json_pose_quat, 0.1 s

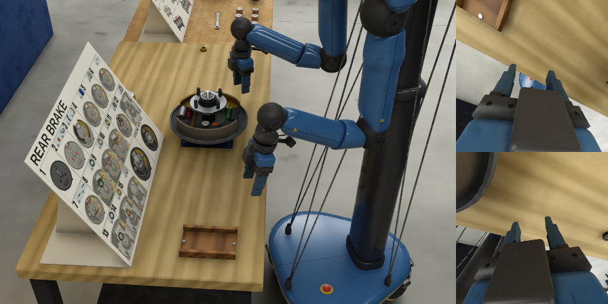R 323 -301 921, 0 0 -100, 26 -97 0, 53. L 402 244 949, 21 2 -98, 9 -100 0, 65. Base. Camera 677 1421 2038, -13 -77 -63, -98 18 -1
{"right": {"position": [0.323, -0.301, 0.921], "rotation": [0.001, -0.991, -0.130, 0.001], "gripper": 0.053}, "left": {"position": [0.402, 0.244, 0.949], "rotation": [0.004, -0.993, -0.046, -0.105], "gripper": 0.065}, "base": [0.000, 0.000, 0.000]}

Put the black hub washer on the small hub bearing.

{"left": {"position": [0.401, 0.244, 0.949]}, "base": [-0.003, -0.006, 0.005]}
